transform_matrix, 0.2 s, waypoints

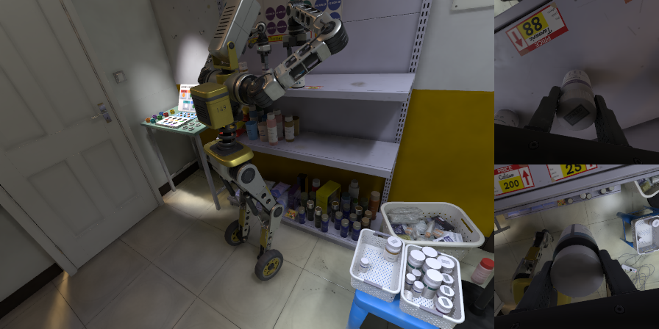R 338 -137 1232, 0 0 -100, 32 -95 0, 57. L 460 248 1171, 0 0 -100, 33 94 0, 43. Base. Camera -506 -944 1448, 43 73 -53, 80 -59 -15
right matrix: 0.947 0.322 0.002 0.338 0.322 -0.947 0.002 -0.137 0.003 -0.001 -1.000 1.232; gripper: 0.057
left matrix: -0.944 0.330 -0.004 0.460 0.330 0.944 -0.004 0.248 0.003 -0.005 -1.000 1.171; gripper: 0.043
base: 0.000 0.000 0.000

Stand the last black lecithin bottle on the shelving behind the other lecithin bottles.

right matrix: 0.947 0.321 0.002 0.337 0.321 -0.947 0.002 -0.137 0.002 -0.001 -1.000 1.232; gripper: 0.048
left matrix: -0.942 0.337 0.001 0.469 0.337 0.942 0.000 0.255 -0.001 0.001 -1.000 1.154; gripper: 0.033
